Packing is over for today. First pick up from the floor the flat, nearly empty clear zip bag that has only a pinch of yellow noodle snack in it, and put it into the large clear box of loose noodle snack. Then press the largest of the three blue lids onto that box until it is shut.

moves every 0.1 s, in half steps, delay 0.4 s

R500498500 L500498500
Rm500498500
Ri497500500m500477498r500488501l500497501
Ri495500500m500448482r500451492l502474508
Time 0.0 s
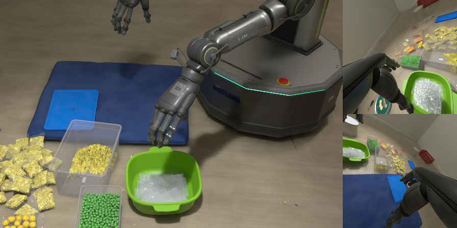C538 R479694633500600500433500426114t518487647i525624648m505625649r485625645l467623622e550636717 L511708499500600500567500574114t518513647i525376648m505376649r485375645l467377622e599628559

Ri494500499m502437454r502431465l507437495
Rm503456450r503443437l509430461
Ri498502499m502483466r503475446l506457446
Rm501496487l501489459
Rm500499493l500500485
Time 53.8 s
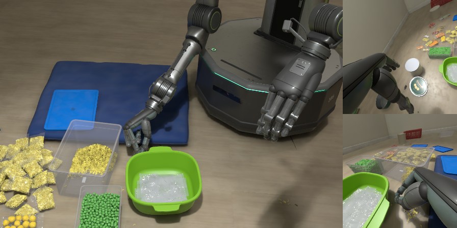C538 R487770538512575435402500481000t517545647i522559649m508552581r488549572l475548566e544687640 L575660456500600500568500574114t518513647i525376648m505375649r485375645l467377622e654657502

Ri500503500
Ri500503500
Ri500503500
hold
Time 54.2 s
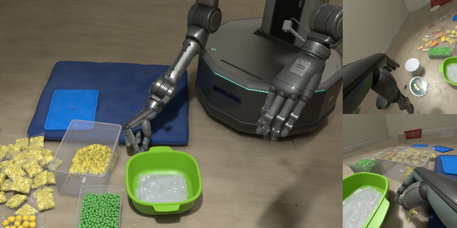C538 R487770538512575435402500481000t517545647i522559649m508552581r488549572l475548566e544687640 L575660456500600500568500574114t518513647i525376648m505375649r485375645l467377622e654657502

hold
hold
hold
Ri500503500
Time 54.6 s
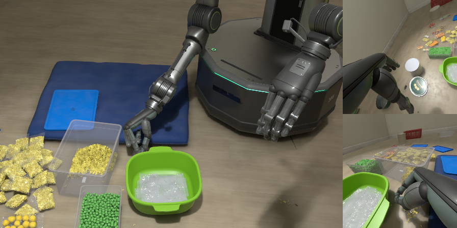C538 R487770538512575435402500481000t517545647i522559649m508552581r488549572l475548566e544687640 L575660456500600500568500574114t518513647i525376648m505375649r485375645l467377622e654657502

Ri500503500
Ri500503500
Ri500503500
Ri500503500
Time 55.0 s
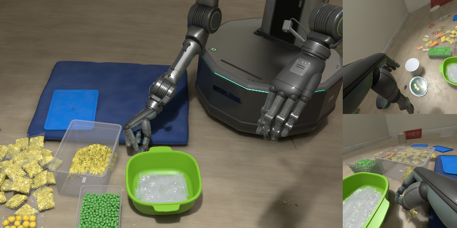C538 R487770538512575435402500481000t517545647i522559649m508552581r488549572l475548566e544687640 L575660456500600500568500574114t518513647i525376648m505375649r485375645l467377622e654657502

Ri500503500
Rt500503498i500504500
Ri500504500
Ri500503500
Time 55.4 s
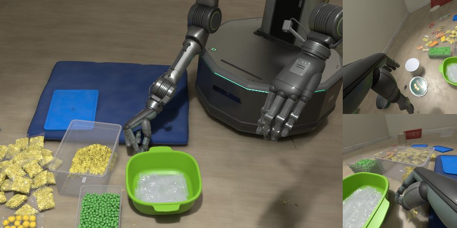C538 R487770538512575435402500481000t517545647i522559649m508552581r488549572l475548566e544687640 L575660456500600500568500574114t518513647i525376648m505375649r485375645l467377622e654657502

hold
Rt500504499
hold
hold
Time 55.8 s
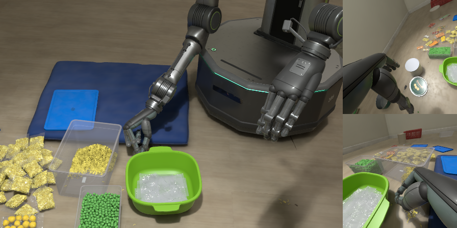C538 R487770538512575435402500481000t517545646i522559649m508552581r488549572l475548566e544687640 L575660456500600500568500574114t518513647i525376648m505375649r485375645l467377622e654657502

hold
hold
hold
hold
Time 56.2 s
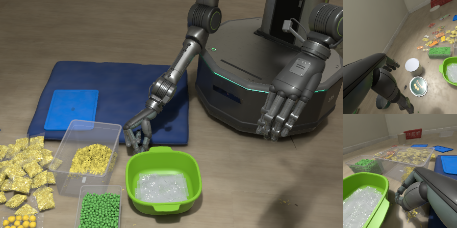C538 R487770538512575435402500481000t517545646i522559649m508552581r488549572l475548566e544687640 L575660456500600500568500574114t518513647i525376648m505375649r485375645l467377622e654657502

hold
hold
hold
hold
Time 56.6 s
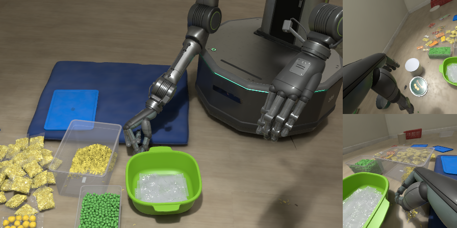C538 R487770538512575435402500481000t517545646i522559649m508552581r488549572l475548566e544687640 L575660456500600500568500574114t518513647i525376648m505375649r485375645l467377622e654657502

R500488509502494504500t500502500i500505501m500500501
R502478517502490508500t500494501i499512502m500500503r500500502l500500502
R505468527505484513500t500485501i498521502m500500506l501498503
R508464532504482516500t500483501i497523501m500500506r500500502l501498504
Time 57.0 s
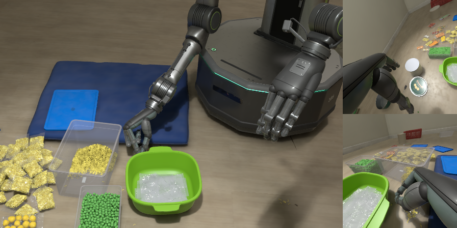C538 R487770538512575435402500481000t517545646i522559649m508552581r488549572l475548566e544687640 L575660456500600500568500574114t518513647i525376648m505375649r485375645l467377622e654657502

R508458534505478518500t500489500i497516499r500500502l500499503
R509458536506476520500i498506499r500500502l500500502
R510458533507470523500t501500500r500500502
R508462529507466526500t501501500r500500502
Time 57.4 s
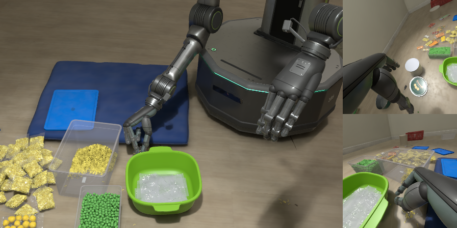C538 R487767540513576436403497477003t517539647i521569651m508552584r488549574l475547567e546688643 L575660456500600500568500574114t518513647i525376648m505375649r485375645l467377622e654657502

R507468523508462529500r500499502
R507476519508462529500t500502500
R506480515509460531500
R507484514509460531500
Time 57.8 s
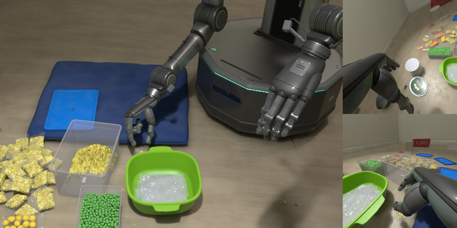C538 R488761545512579440407488465021t517528647i519583650m508552588r488549577l475546570e552690651 L575660456500600500568500574114t518513647i525376648m505375649r485375645l467377622e654657502

R506484512509460531500
R505484511509460531500
R505486511509460531500
R505488511509460531500
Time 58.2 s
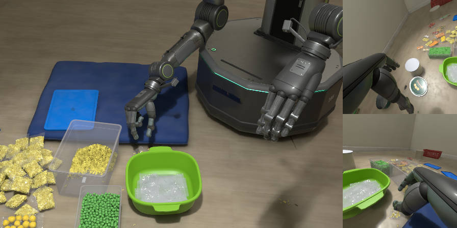C538 R489757549510584447420476446019t518530648i518583650m508552588r488548578l475546571e552691656 L575660456500600500568500574114t518513647i525376648m505375649r485375645l467377622e654657502

R507488510509460531500
R506490508509460531500
R506492508509460531500t500501500
R504494507509460531500
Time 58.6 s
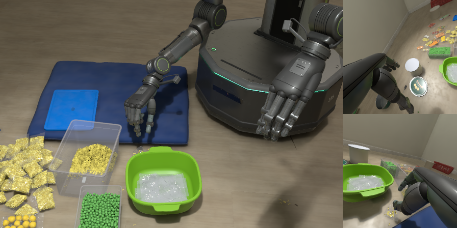C538 R490755551506588454439467428019t518531648i518583650m508552588r488548578l475546571e551692659 L575660456500600500568500574114t518513647i525376648m505375649r485375645l467377622e654657502

R504494507509460531500
R505496504509460531500
R505498504509460531500
R504502503508460529500
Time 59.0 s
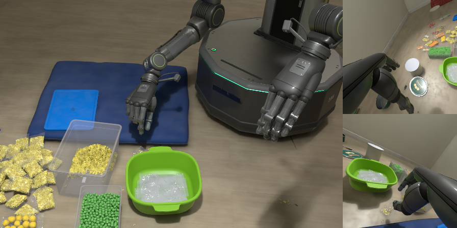C538 R491754553499591459463462415018t518531648i518583650m508552588r488548578l475546571e549692660 L575660456500600500568500574114t518513647i525376648m505375649r485375645l467377622e654657502

R504504503510460528500
R503504501511460530500
R504504498511460530500
R504506498509460531500
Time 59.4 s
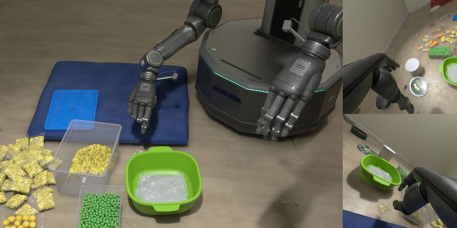C538 R491753554492592463486462409018t518532648i518583650m508552588r488548578l475546571e546692661 L575660456500600500568500574114t518513647i525376648m505375649r485375645l467377622e654657502

R502508499509460531500
R502510499509462531500
R501510497509462531500
R503510496511462530500
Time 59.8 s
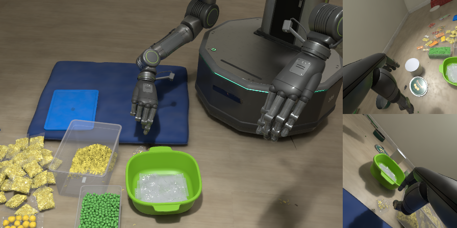C538 R492754554484592465513467407018t518532648i518583650m508552588r488548578l475546571e543691659 L575660456500600500568500574114t518513647i525376648m505375649r485375645l467377622e654657502

R503510496511460530500
R501510497511462530500
R501508497509464527500
R501508497507470523500
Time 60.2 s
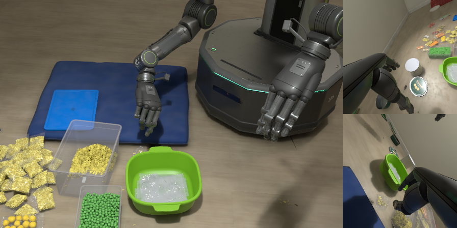C538 R491756554474590465541478412018t518532648i518583650m508552588r488548578l475546571e541691657 L575660456500600500568500574114t518513647i525376648m505375649r485375645l467377622e654657502

R502506499505476518500
R500504500505484513500
R500502500502490508500
hold
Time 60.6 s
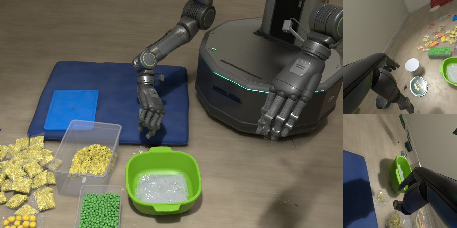C538 R491758553467587464562492422018t518532648i518583650m508552588r488548578l475546571e540690654 L575660456500600500568500574114t518513647i525376648m505375649r485375645l467377622e654657502

hold
hold
hold
hold
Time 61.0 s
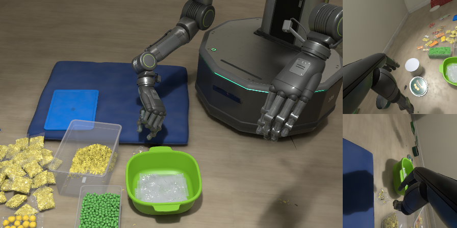C538 R491759553463585462571499429018t518532648i518583650m508552588r488548578l475546571e539690652 L575660456500600500568500574114t518513647i525376648m505375649r485375645l467377622e654657502

hold
hold
hold
hold
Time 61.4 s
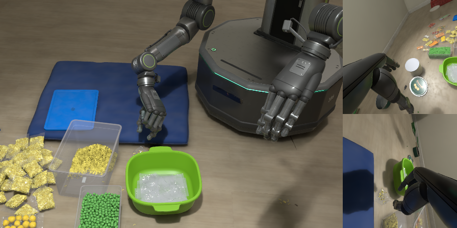C538 R491759553463585462571500430018t518532648i518583650m508552588r488548578l475546571e539690652 L575660456500600500568500574114t518513647i525376648m505375649r485375645l467377622e654657502

hold
hold
hold
hold
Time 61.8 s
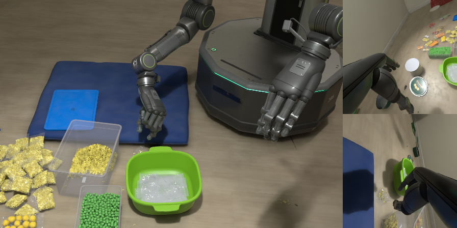C538 R491759553463585462571500430018t518532648i518583650m508552588r488548578l475546571e539690652 L575660456500600500568500574114t518513647i525376648m505375649r485375645l467377622e654657502

hold
hold
hold
hold
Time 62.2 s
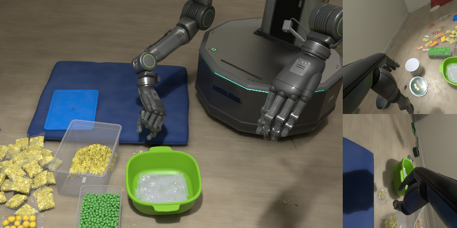C538 R491759553463585462571500430018t518532648i518583650m508552588r488548578l475546571e539690652 L575660456500600500568500574114t518513647i525376648m505375649r485375645l467377622e654657502

hold
hold
hold
hold
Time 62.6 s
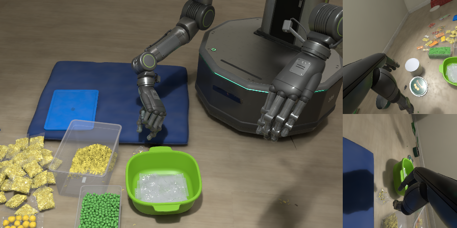C538 R491759553463585462571500430018t518532648i518583650m508552588r488548578l475546571e539690652 L575660456500600500568500574114t518513647i525376648m505375649r485375645l467377622e654657502

hold
hold
hold
hold
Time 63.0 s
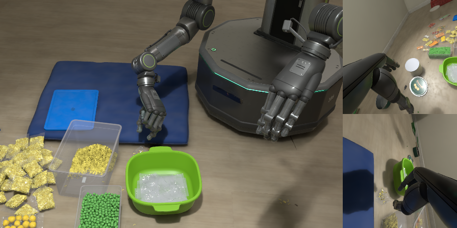C538 R491759553463585462571500430018t518532648i518583650m508552588r488548578l475546571e539690652 L575660456500600500568500574114t518513647i525376648m505375649r485375645l467377622e654657502

hold
hold
hold
hold
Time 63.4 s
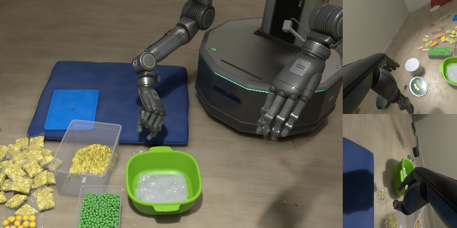C538 R491759553463585462571500430018t518532648i518583650m508552588r488548578l475546571e539690652 L575660456500600500568500574114t518513647i525376648m505375649r485375645l467377622e654657502

hold
hold
hold
hold
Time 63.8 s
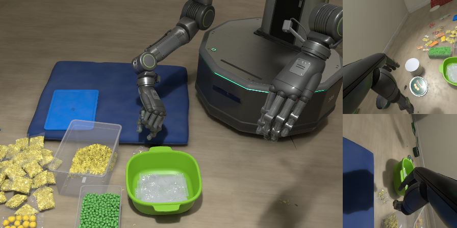C538 R491759553463585462571500430018t518532648i518583650m508552588r488548578l475546571e539690652 L575660456500600500568500574114t518513647i525376648m505375649r485375645l467377622e654657502

hold
hold
hold
hold
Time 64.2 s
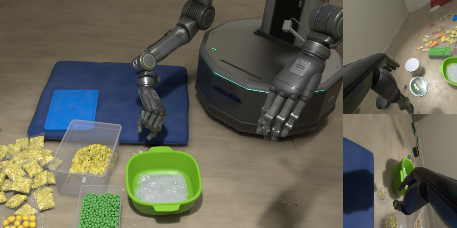C538 R491759553463585462571500430018t518532648i518583650m508552588r488548578l475546571e539690652 L575660456500600500568500574114t518513647i525376648m505375649r485375645l467377622e654657502

hold
hold
hold
hold
